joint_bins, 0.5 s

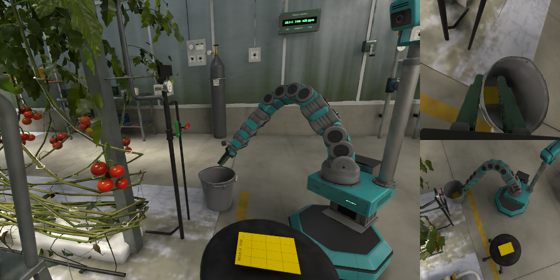R joints 56 13 21 27 55 -2 51, 356 -591 425, 43 -45 -79, -41 -87 27, 24. Torso joints 209. Camera 1045 448 1010, -49 -81 -32, -85 53 -6

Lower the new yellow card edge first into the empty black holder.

86 118 130 135 129 111 136 77 128
